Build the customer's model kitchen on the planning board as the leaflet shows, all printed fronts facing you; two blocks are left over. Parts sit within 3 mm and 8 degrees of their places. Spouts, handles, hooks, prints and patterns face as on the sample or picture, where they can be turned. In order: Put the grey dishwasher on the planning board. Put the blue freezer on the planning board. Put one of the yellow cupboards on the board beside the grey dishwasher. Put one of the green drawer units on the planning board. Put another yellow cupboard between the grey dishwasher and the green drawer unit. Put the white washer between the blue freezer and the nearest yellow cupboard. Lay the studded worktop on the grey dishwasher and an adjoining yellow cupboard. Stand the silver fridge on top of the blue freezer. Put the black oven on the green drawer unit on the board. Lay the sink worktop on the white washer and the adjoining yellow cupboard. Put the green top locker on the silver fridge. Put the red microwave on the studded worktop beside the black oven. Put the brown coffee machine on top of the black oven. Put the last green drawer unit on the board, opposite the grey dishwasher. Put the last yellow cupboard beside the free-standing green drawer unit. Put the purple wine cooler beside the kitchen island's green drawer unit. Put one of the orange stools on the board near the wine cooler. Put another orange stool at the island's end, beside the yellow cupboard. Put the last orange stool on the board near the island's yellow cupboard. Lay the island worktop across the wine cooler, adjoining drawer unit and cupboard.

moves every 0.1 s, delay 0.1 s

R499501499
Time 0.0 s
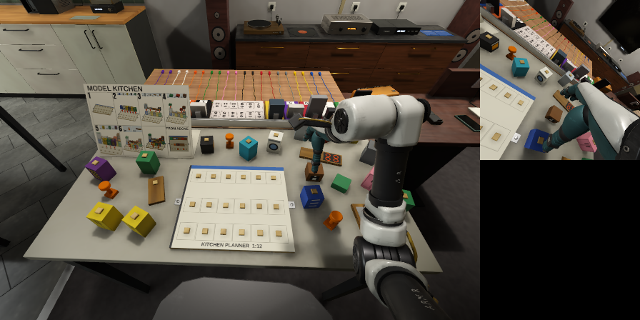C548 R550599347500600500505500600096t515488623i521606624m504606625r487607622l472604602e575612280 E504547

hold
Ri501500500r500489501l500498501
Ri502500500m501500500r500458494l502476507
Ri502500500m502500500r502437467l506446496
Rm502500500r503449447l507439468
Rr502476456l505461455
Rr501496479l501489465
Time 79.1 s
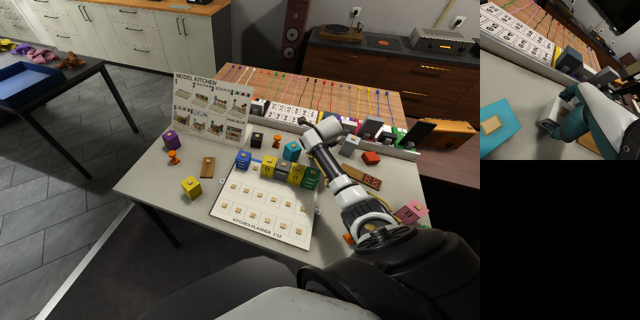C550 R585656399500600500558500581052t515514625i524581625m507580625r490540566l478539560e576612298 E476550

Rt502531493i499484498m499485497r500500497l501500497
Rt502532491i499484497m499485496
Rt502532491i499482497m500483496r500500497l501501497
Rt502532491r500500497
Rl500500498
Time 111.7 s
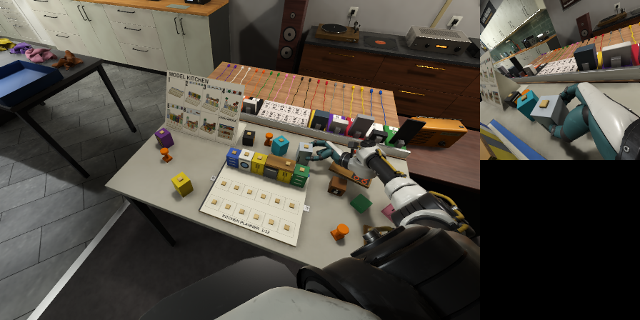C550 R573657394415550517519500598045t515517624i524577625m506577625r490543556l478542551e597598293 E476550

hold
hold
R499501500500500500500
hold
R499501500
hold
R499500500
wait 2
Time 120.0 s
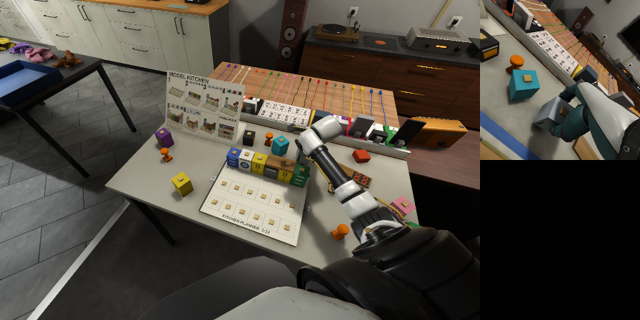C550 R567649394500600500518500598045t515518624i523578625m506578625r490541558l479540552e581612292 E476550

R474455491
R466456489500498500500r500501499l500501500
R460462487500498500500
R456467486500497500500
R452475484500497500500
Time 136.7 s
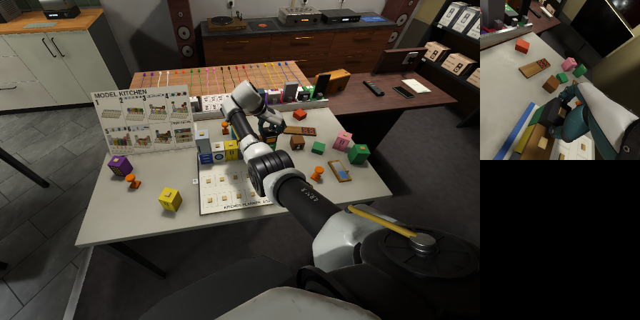C550 R530638405502600499598498518051t514514625i524580625m506581625r490542556l478542551e519595321 E476550

R499490498t501492500i500508500m500509500r500497503l501497503
R503481497t500496500i500503500m500503500r500499506l500499504
R508473496i500498500m500498500l500499503
R519473493t500499500i500499500m500498500r500500504l500500502
R531482489t500499500r500500502l500500503
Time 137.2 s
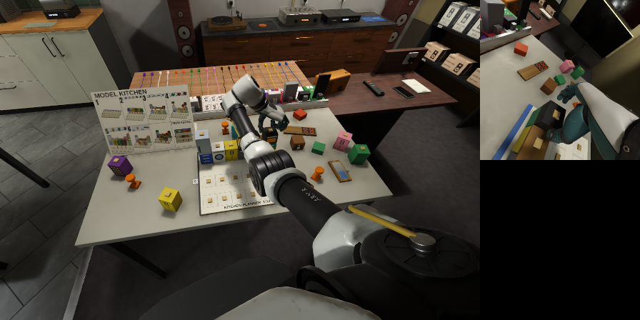C550 R531631404502600499598499518065t515507625i524587625m506587625r490540561l478540555e520595321 E476550

R542496484500499500500r500500502
R549507482r500500502l501500502
R553515480r500500502l501500502
R553520480500500500500r500500502
R551523481l500500501
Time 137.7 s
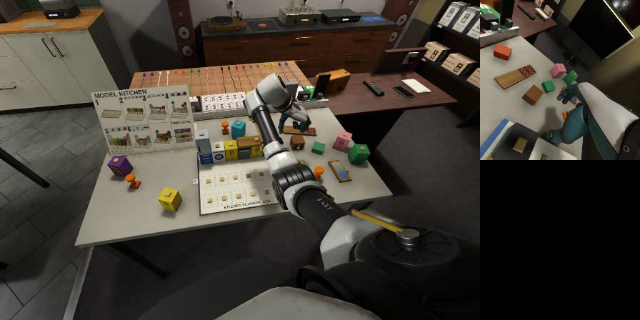C550 R552629398501600499598499519065t515506625i524587625m506587625r490540565l479540558e536606316 E476550

R550524482l500499501
R550524482500500500500
R551524481
R551524481501499500500
R551524482
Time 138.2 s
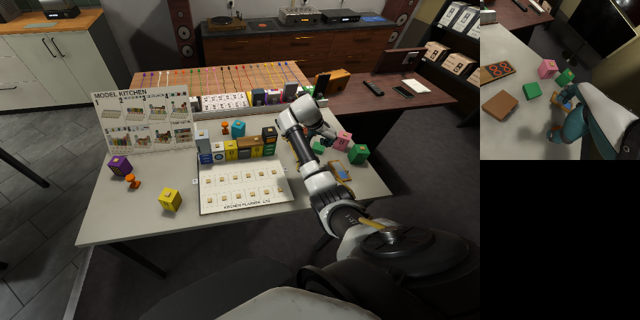C550 R578641389501600499598499519066t515506625i524587625m506587625r490540566l478539560e561612306 E476550

R549524482
R544524484
R536521487500500500500
R524515491
R512508496
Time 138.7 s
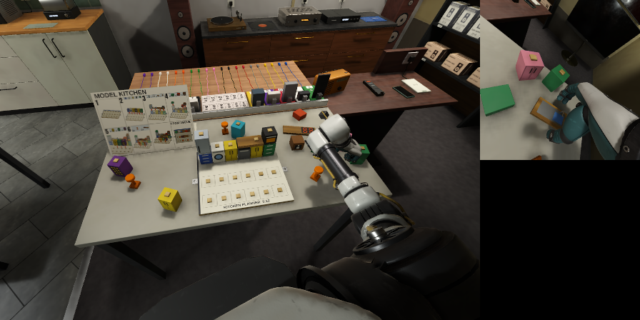C550 R603654381500600500598500520066t515506625i524587625m506587625r490540566l478539560e584609294 E476550

R504504498500500500500
hold
hold
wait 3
R499501501
hold
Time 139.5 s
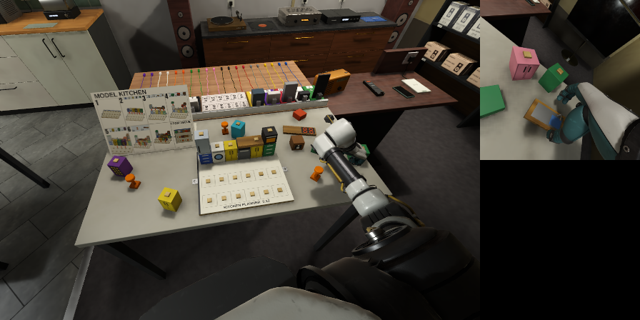C550 R605655380500600500598500520066t515506625i524587625m506587625r490540566l478539560e585609293 E476550

hold
hold
R499507499
R499514499
R499521499
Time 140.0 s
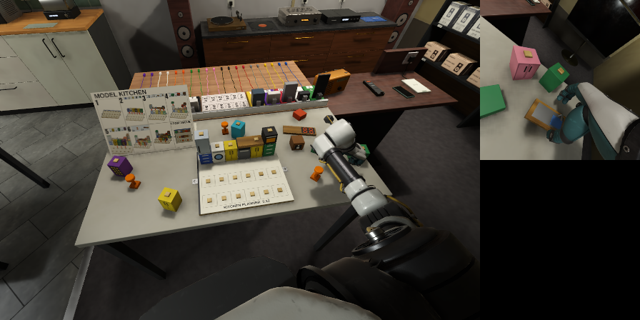C550 R605657380500600500598500520066t515506625i524587625m506587625r490540566l478539560e584609294 E476550

R499523501
R498523500
R499520500t500503500i500497500m500497500
R499513500t500507500r500500499l501500499
Rt500503500r499500500l501500500
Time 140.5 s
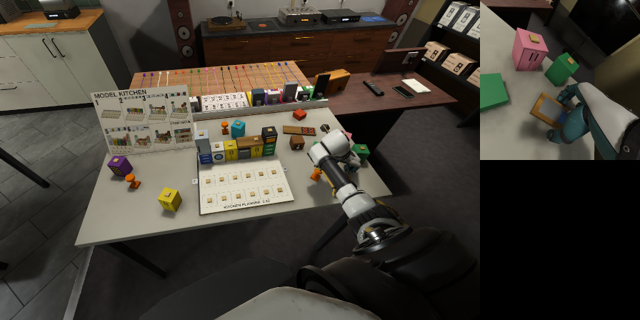C550 R605667380500600500598500520063t515508625i524585625m506585625r490540566l478539560e579612294 E476550

R499502500t501508500i500496500m500496500r500500499l500500499
R499502499t501511499i499493500m500493499r500500497l500500497
Rt502522497i499488499m500488498
Rt502532492i499483497m500484496r500500497
Ri499483497m500484496r500500497l501501497
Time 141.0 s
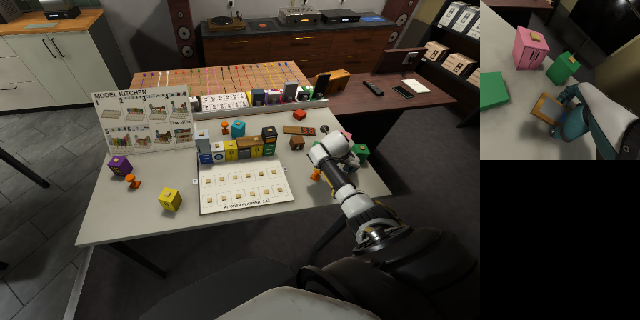C550 R605668381500600500598500521048t516516624i524579625m506579625r490540563l479539557e579613294 E476550

Rt502532492i499482497m500483496
Rr500500497
Rm499483496r500501497l500501498
Rt502532491
R497498500500499500500
R494491500500498500500r500501498l500501498
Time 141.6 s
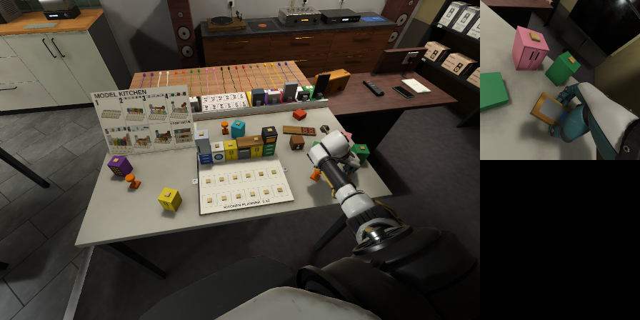C550 R605668381500600500598500521047t515516624i524578625m506578625r490541558l479541553e579613294 E476550

R487479502500495499500
R476466503500492499500
R466459504500488500500r499501499
R460459505500486500500
R456460506499485500500
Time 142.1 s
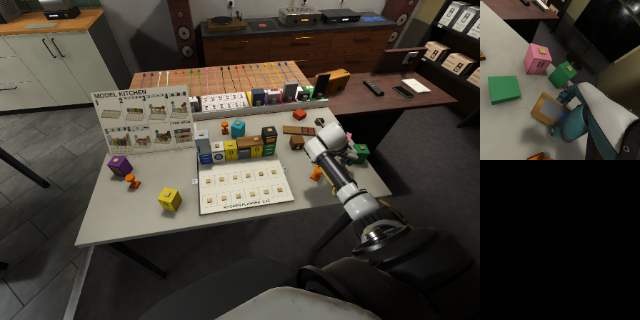C550 R595653382500600501594499534047t515516624i524578625m506578625r490542556l478542551e581612292 E476550

R455462506499485500500
R454461507500484501500
R455462507500484501500
R455462507500484500500
R454463506500484500500
